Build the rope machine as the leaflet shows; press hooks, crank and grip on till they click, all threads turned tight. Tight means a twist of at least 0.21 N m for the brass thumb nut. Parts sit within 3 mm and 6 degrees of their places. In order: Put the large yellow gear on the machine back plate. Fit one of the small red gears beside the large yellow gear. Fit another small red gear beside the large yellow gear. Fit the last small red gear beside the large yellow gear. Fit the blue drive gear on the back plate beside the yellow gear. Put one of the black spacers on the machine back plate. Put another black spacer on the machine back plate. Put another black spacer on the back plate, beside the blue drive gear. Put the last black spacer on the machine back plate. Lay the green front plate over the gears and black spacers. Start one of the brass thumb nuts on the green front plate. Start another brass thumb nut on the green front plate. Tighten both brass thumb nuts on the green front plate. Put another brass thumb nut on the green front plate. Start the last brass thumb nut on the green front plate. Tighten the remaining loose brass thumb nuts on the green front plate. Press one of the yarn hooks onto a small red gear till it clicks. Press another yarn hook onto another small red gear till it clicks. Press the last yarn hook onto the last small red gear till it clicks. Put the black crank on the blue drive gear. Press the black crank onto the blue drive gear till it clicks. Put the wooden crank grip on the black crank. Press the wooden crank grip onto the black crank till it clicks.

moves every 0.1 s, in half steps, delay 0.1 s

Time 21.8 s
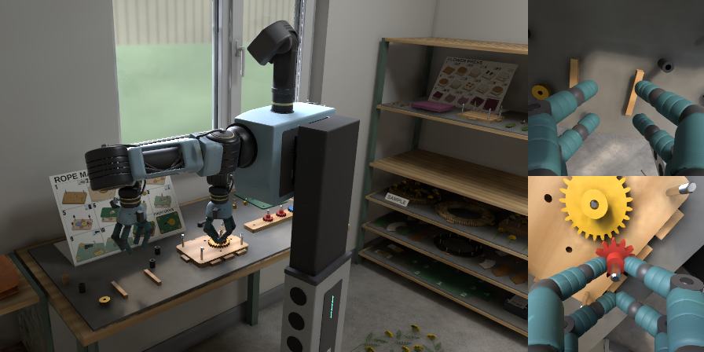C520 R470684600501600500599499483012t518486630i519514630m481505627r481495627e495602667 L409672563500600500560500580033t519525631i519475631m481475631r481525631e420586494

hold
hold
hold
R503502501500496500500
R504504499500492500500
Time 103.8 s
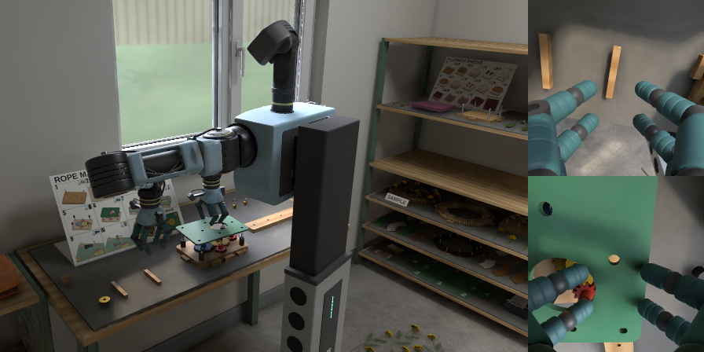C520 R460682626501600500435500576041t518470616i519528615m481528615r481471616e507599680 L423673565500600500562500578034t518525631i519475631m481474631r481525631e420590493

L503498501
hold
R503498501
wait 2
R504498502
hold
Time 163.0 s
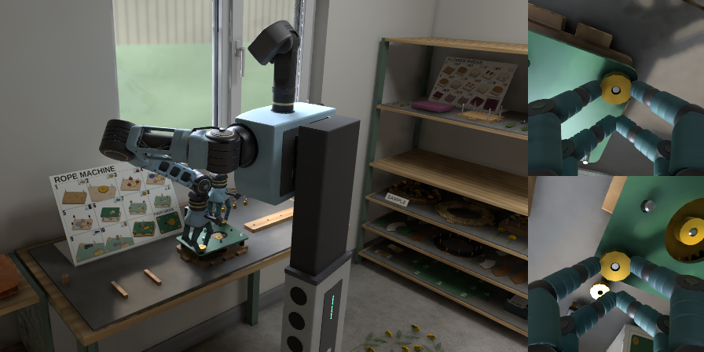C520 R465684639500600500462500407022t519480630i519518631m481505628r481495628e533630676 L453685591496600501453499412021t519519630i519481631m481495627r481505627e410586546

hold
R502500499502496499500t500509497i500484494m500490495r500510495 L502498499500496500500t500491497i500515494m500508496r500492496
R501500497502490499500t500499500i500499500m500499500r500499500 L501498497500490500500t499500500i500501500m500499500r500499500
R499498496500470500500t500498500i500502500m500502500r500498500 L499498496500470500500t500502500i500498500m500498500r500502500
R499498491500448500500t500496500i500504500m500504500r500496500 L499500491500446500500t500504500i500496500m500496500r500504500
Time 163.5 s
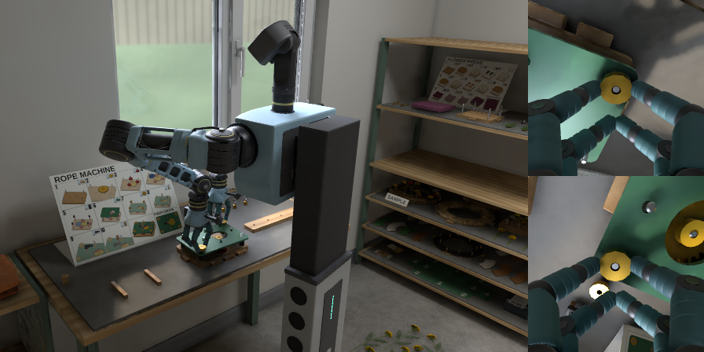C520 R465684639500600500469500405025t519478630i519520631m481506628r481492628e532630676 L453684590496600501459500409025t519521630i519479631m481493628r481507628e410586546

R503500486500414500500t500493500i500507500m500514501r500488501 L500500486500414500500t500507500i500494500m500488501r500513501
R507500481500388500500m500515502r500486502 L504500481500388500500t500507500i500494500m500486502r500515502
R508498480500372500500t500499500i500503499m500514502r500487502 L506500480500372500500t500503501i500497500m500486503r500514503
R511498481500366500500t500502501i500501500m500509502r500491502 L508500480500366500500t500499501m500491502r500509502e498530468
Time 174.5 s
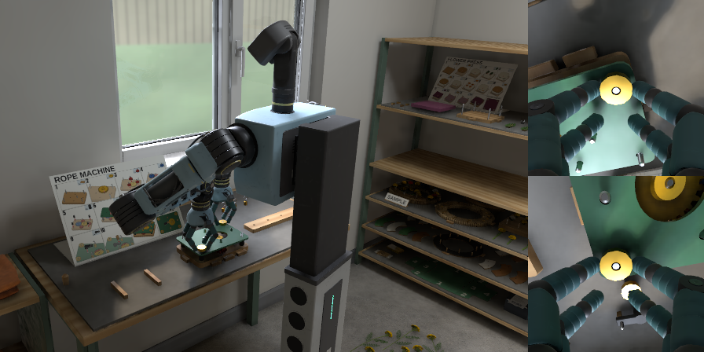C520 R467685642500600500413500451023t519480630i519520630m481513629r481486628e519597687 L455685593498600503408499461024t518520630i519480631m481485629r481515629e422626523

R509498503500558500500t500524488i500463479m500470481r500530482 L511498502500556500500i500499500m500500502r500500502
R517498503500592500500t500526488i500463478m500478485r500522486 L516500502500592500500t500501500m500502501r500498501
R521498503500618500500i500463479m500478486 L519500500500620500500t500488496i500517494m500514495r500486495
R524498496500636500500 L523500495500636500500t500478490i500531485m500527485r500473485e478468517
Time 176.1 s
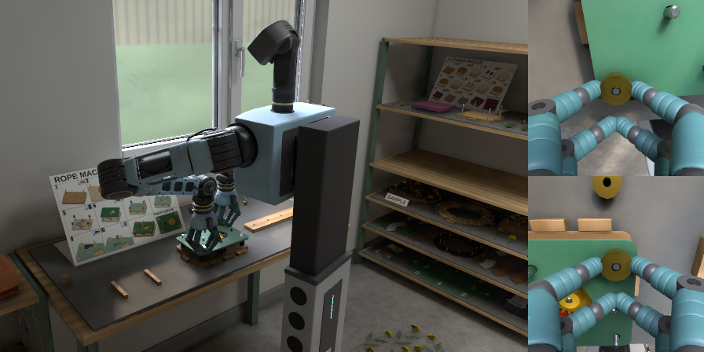C520 R472685634501600501586499552021t519482629i519519630m481505626r481495625e527615684 L459685584502600497591499542021t519519630i519481630m481495626r481505626e411605531

R491498494500578500500i500462477r500522486 L491498497501578502500
R492498496501560502500 L493498497500560500500
R495498496501552502500 L494498499500552500500
R493498497501552502500 L494498499500552500500
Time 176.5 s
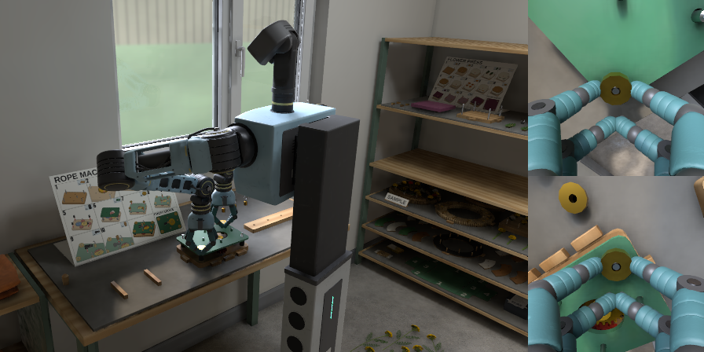C520 R470685633501600500599499510021t519482629i519519630m481505626r481495625e527618683 L457685584501600497600499500021t519518630i519481631m481495626r481505626e410601533

R494498499500550500500e497506495 L494498499500550500500
R494498499500550500500 L496498501500550500500
R494498499501550502500 L494498502500550500500
R494498499501552502500 L494498502500552500500
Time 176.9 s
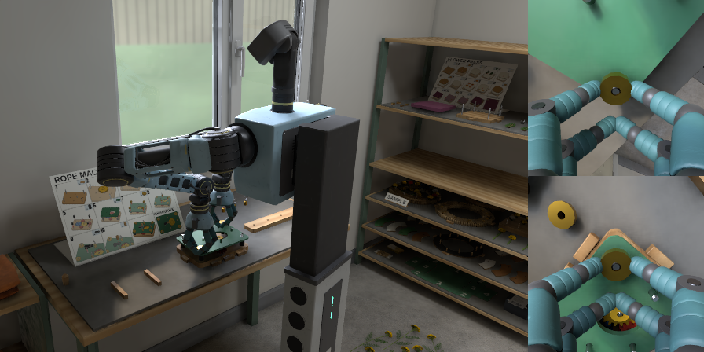C520 R469685633501600500598499479021t519482629i519519630m481505626r481495625e526620682 L456685584500600497595499469021t519518630i519481631m481495626r481505626e410599534

R496498501501552502500 L495498503500552500500
R494498502500550500500 L495498503500552500500
R494498502500550500500 L495498503500550500500
R494498502500550500500 L496498505500550500500
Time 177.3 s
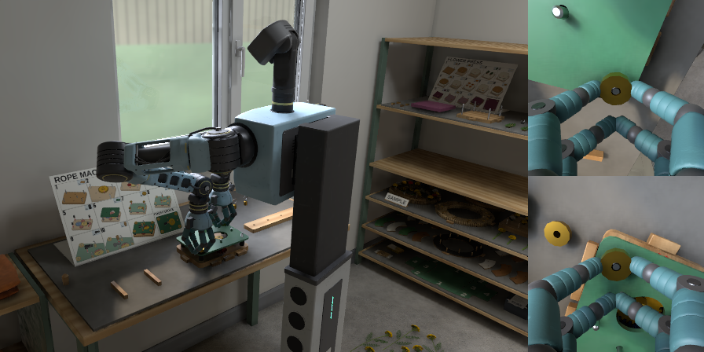C520 R467685634501600500587499450021t519482629i519519630m481505626r481495625e527622681 L454685585499600497581499441022t519519630i519481631m481495626r481505626e409596536

R495498503501552502500 L496498505500550500500
R495498503501552502500 L496498505500552500500
R497498502501550502500 L498498504500550500500e498480516
R497498502500538500500 L501498504500540500500
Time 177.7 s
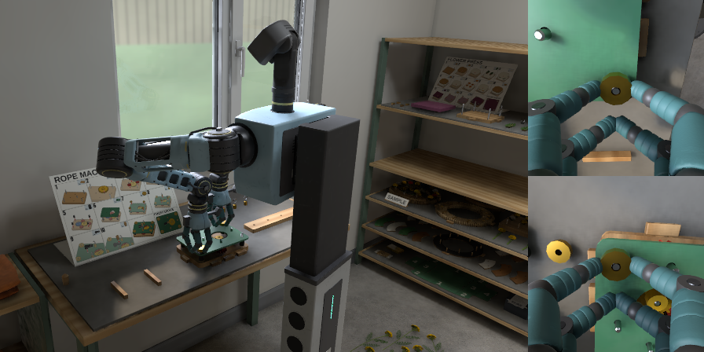C520 R466685634501600500567500426021t518482629i519519630m481505626r481495625e527624679 L453685586498600497559499419022t519519630i519481631m481495626r481505626e409594538

R498498501500528500500 L499498503500530500500
R500498500500520500500 L501498502500522500500
R502498499500496500500 L502500499500496500500
hold
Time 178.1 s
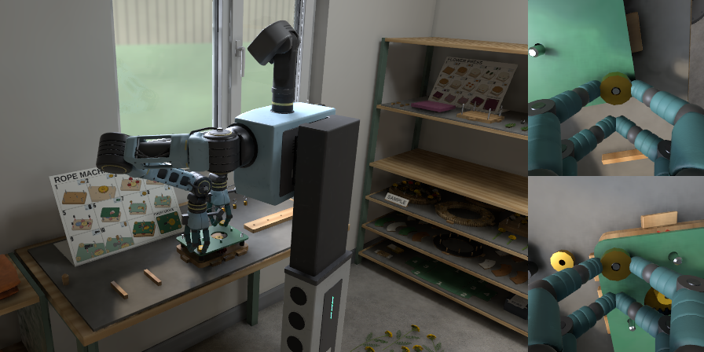C520 R466685635501600500558499418021t518482629i519519630m481505626r481495625e528624679 L453685586497600498549499413022t519519630i519481631m481495626r481505626e409592539

hold
Rt500524489 Lt499474488i501540475
L502498499
R502498499500504500500 L502498499500502500500
R500498500500516500500 L502498499500510500500
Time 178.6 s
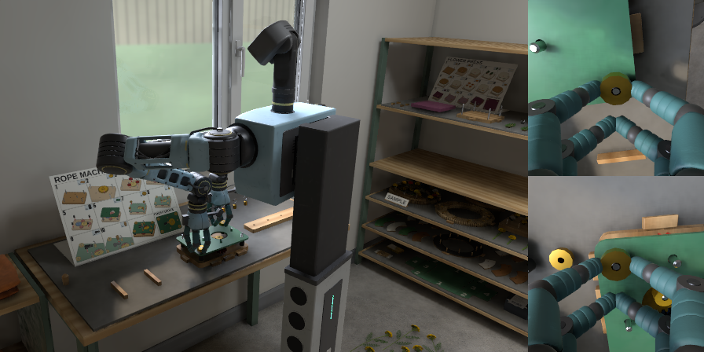C520 R466685635501600500561499421021t518482629i519519630m481505626r481495625e528624679 L453685586497600498553499415022t519519630i519481631m481495626r481505626e409593539

R499498503501528502500 L501500502500516500500
R498498504501538502500 L501500502500522500500
R498498504500540500500 L501498502500522500500
R499500503500530500500 L501498502500518500500
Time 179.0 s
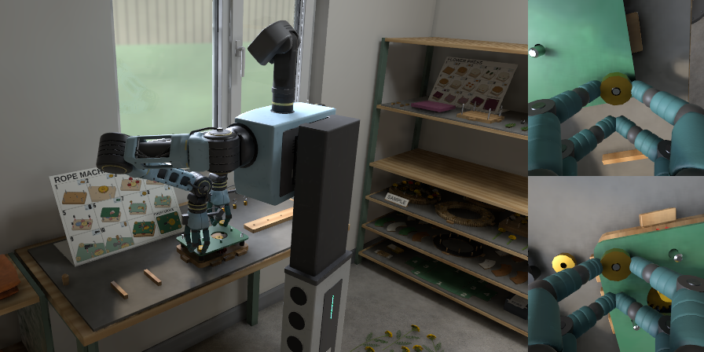C520 R466685635501600500547500412021t518482629i519519630m481505626r481495625e528625679 L453685586497600498545500411022t519519630i519481631m481495626r481505626e409592539

hold
L502500499
hold
hold
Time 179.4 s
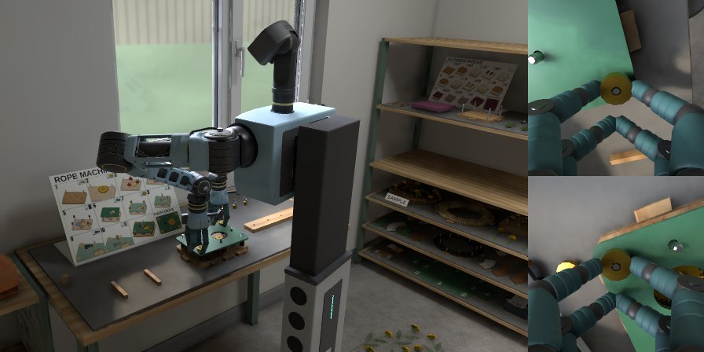C520 R466685636501600500539499408021t518482629i519519630m481505626r481495625e529626678 L453685586497600498541499409022t519519630i519481631m481495626r481505626e409592540

R501498502500512500500
R501498502500522500500t501524489i499462477
R501498504500528500500i499462477
R501498504500530500500i499462477
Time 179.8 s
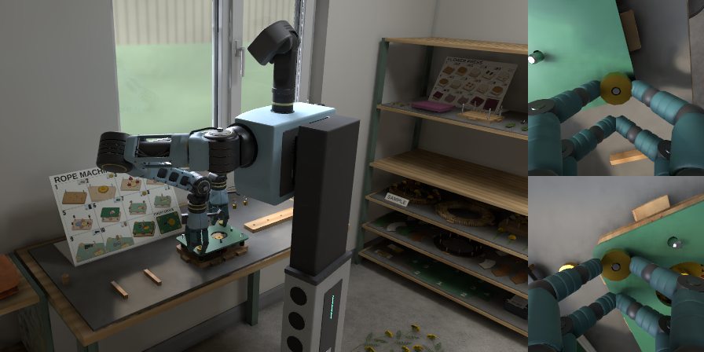C520 R465685636501600499530499404021t518482629i519519630m481505626r481495625e529626678 L453685586497600498541499409022t519519630i519481631m481495626r481505626e409592539

Ri498462477 Li501540475
R501500502501512502500i498462476 Li501540475
Ri498462476 Li501540475
Ri498462477 Li501540475
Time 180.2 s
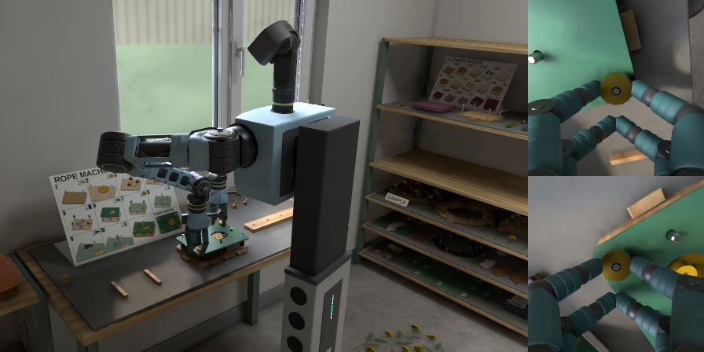C520 R465685637500600499521499402021t518482629i519519630m481505626r481495625e530627678 L453685586497600498541500409022t519519630i519481631m481495626r481505626e409592539

Ri498462477 Li502540475
R502498499t501518493i498470484m500483489r500517490 Lt499480492i501532483m500519488r500481488
Rt500506498i499489496m500494497r500506497 L502498499t500493498i501512496m500507497r500493497
R502496499t500499500i500501500m500501500r500499500 Lt500501500i500499500m500499500r500501500
Rt500497500i500503500m500503500r500497500 L502496499t500503500i500497500m500497500r500503500
R499494498500500500500t500495500i500505500m500505500r500495500 L502494499t500505500i500495500m500495500r500505500
R491484494499490503500t501490501i500509500m500516503r500485503 L498488497500498500500t499510500i500490500m500484503r500516503
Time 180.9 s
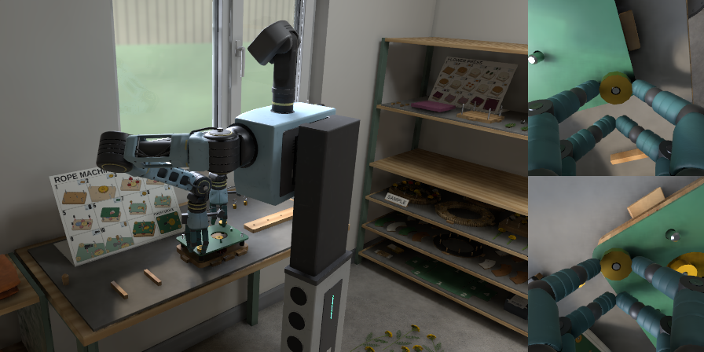C520 R465685637500600500521500402028t517478630i519522630m481508626r481491626e530627678 L453685586497600498540499408029t519522631i519477631m481492627r481508627e409591539

R480472487498476508500m500518504r500483504 L489480491500492500500m500482503r500518503
R461454478493452519500t501496501i500505500m500516504r500484504 L464466474500474500500t499504500i500496500m500484503r500516503
R445442471487428528500m500510502 L434454455502454499500m500490502r500510502
R439454473479410530500m500506501r500494501 L406446433503432498500i500501500e518480338
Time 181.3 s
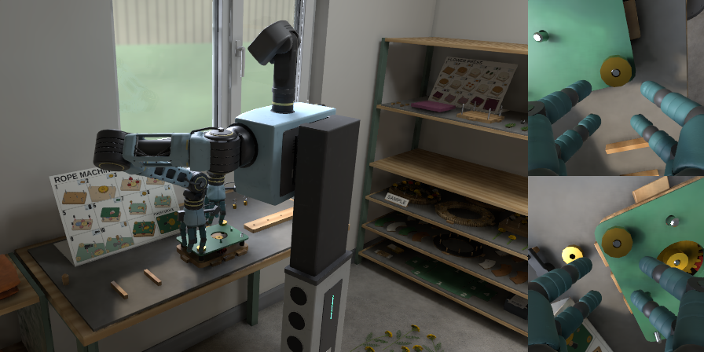C520 R459678634492600495545499411042t518471631i519529631m481525630r481475630e527624679 L447679583498600498552499415043t518530631i519470631m481475630r481526630e409588530

R441476484475400531500r500497501 L387446419503418498500e539490319
R456506503469396530500r500498501 L381456413502412499500m500498500r500502500e555496332
R472528523464394526500 L386470417502416499500e560498365
R491544549458396520500t500499500 L410490437500432500500m500499500
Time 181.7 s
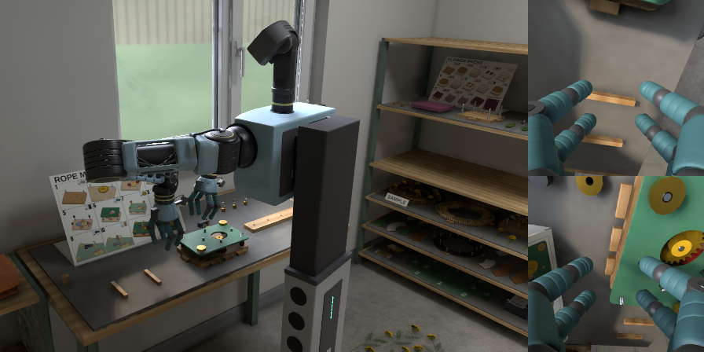C520 R450677632486594470589498455041t518472631i519529631m481528631r481471631e527622681 L426672569500600500587500451043t518529631i519471631m481472631r481528631e416586500

R507552569456396513500 L435506456501452502500
R519554583458400506500 L466510477499474503500
R525548584461408502500 L485506488498488501500
R525536567468428499500
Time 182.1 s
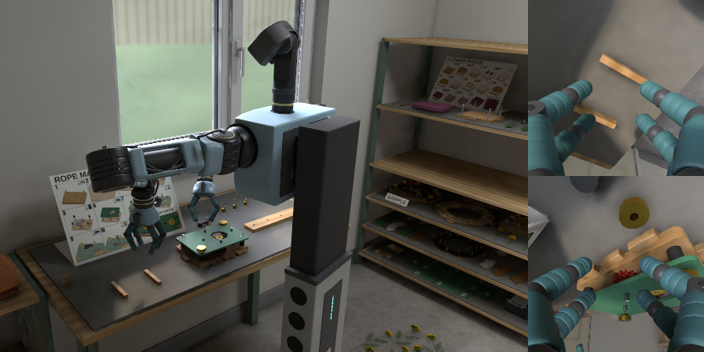C520 R453686645510583444599498515042t518471631i519529631m481528631r481471631e522623678 L418673563500600500596500470043t518529631i519471631m481471631r481529631e420587493

R521524546480450499500
R515512526492472498500
hold
R505500504500496500500
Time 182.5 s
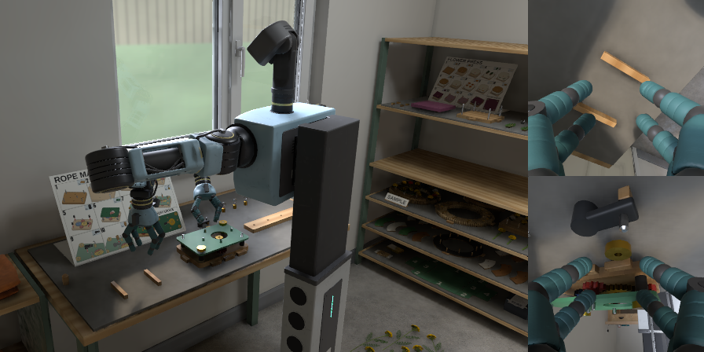C520 R455689651523577440593500536042t518471631i519529631m481528631r481471631e515622674 L418673563500600500596500471043t518529631i519471631m481471631r481529631e420587493

hold
hold
R504506492
R507514486
R510522482
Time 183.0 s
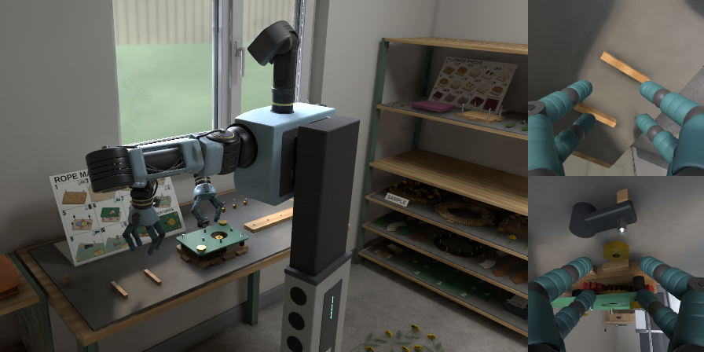C520 R456690650523577440593500537042t518471631i519529631m481528631r481471631e515623674 L418673563500600500596500471043t518529631i519471631m481471631r481529631e420587493

R511524481
R510522482
R508514487
R506508494
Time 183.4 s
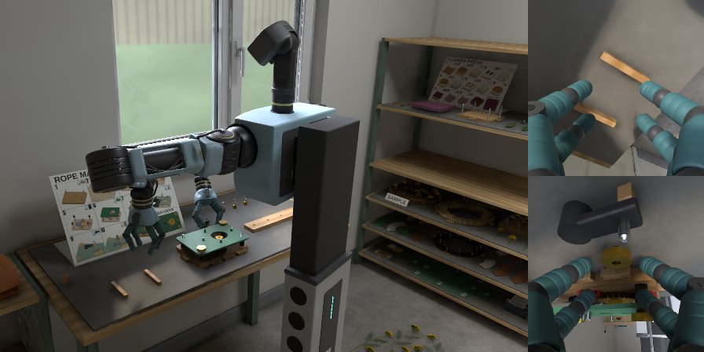C520 R457694647524577440593500537042t518471631i519529631m481528631r481471631e515625673 L418673563500600500596500471043t518529631i519471631m481471631r481529631e420587493

hold
hold
hold
Rt500506501i500495501m500495501r500506500
R502500499t500512501i500489501m500489501r500512500
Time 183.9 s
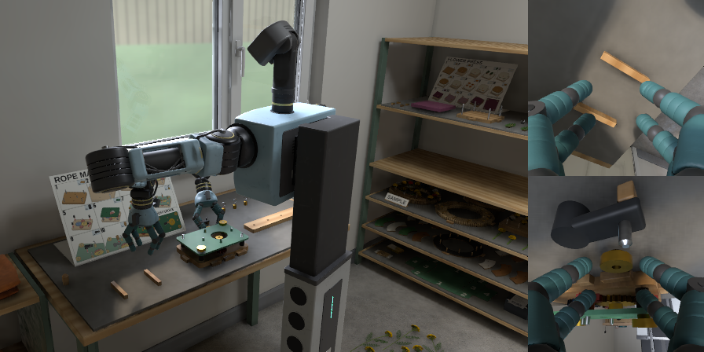C520 R457695647524577440593500537042t518471631i519529631m481528631r481471631e516625672 L418673563500600500596500471043t518529631i519471631m481471631r481529631e420587493

Rt500512500i500489500m500489500r500512500
Rt500507500i500489500m500494500r500506500
R503496501t500502500i500499500m500494500r500505500
Rt500508497i500489497m500491497r500508497
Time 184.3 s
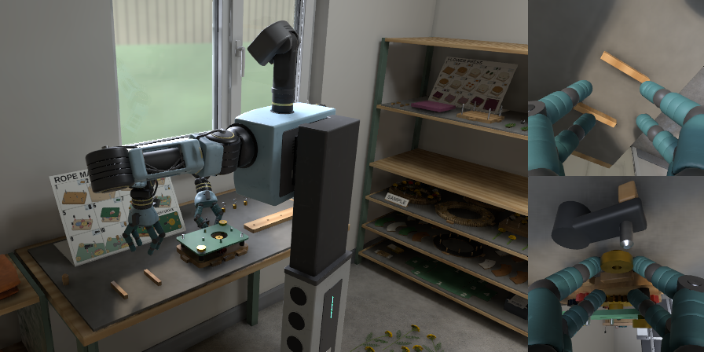C520 R457695647524577440593500537025t518480632i519521632m481519631r481482631e516625672 L418673563500600500596500471043t518529631i519471631m481471631r481529631e420587493

R503494501t500515494i500480492m500482493r500518493
R502492499t500519491i500472487m500477488r500523488
R498480497t500517493m500483491r500517491
R491462489t500518493i500471486m500487493r500513493
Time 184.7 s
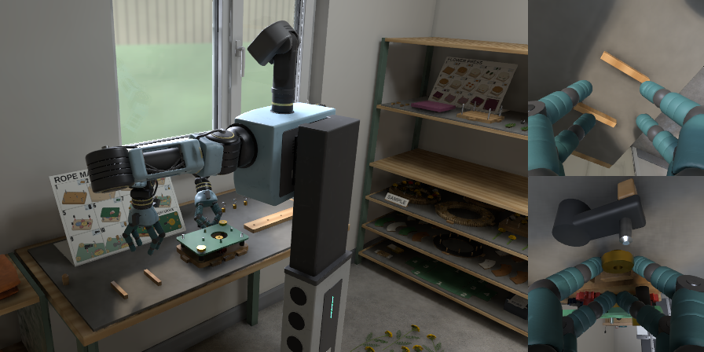C520 R457694647523577440593500537022t518483630i519521632m481506627r481495627e516625673 L418673563500600500596500471043t518529631i519471631m481471631r481529631e420587493

R467434469i500471487
R442408445
R424394414
R422394389
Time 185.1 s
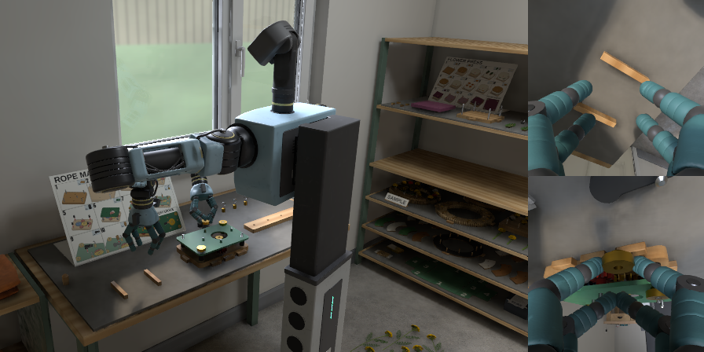C520 R450682640523577440593500537022t518483630i519521632m481506627r481495627e510620672 L418673563500600500596500471043t518529631i519471631m481471631r481529631e420587493

R439414368
R465444360
R488490373
R502528398 L504498502
